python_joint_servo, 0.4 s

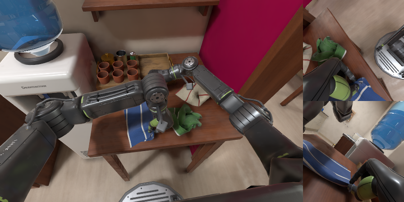R joints 50 25 -46 63 112 -69 -78, 542 -56 33, 2 49 -87, 1 87 49, 0, tips 16 39 123, 16 54 124, 6 45 63, -10 43 56, -22 42 51. L joints 64 6 -78 99 67 -95 -2, 340 -51 31, -1 50 -87, 1 87 50, 0, tips 15 -38 123, 17 -53 124, 6 -45 63, -10 -43 56, -22 -42 51. Torso joints 374. Base. Head -8 52. Camera 98 -12 535, 61 -9 -79, -14 -99 0
right.servo_j([0.877, 0.439, -0.801, 1.099, 1.948, -1.206, -1.370])
right.gripper.move(0.000)
right.move_thumb(0.016, 0.039, 0.123)
right.move_index(0.016, 0.054, 0.124)
right.move_middle(0.006, 0.045, 0.063)
right.move_ring(-0.010, 0.043, 0.056)
right.move_little(-0.022, 0.042, 0.051)
left.servo_j([1.123, 0.097, -1.358, 1.731, 1.163, -1.666, -0.037])
left.gripper.move(0.000)
left.move_thumb(0.015, -0.038, 0.123)
left.move_index(0.017, -0.053, 0.124)
left.move_middle(0.006, -0.045, 0.063)
left.move_ring(-0.010, -0.043, 0.056)
left.move_little(-0.022, -0.042, 0.051)
torso.move(0.374)
base.move(0.000, 0.000, 0.000)
head.move(-0.140, 0.908)

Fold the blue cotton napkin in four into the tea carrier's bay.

right.servo_j([0.865, 0.443, -0.790, 1.077, 1.957, -1.221, -1.401])
right.move_thumb(0.017, 0.056, 0.117)
right.move_index(0.019, 0.036, 0.117)
right.move_ring(-0.011, 0.043, 0.056)
right.move_little(-0.021, 0.042, 0.052)
left.servo_j([1.116, 0.069, -1.371, 1.694, 1.151, -1.654, -0.042])
left.move_thumb(0.017, -0.054, 0.117)
left.move_index(0.020, -0.040, 0.117)
left.move_ring(-0.010, -0.044, 0.056)
left.move_little(-0.021, -0.042, 0.051)
head.move(-0.142, 0.907)
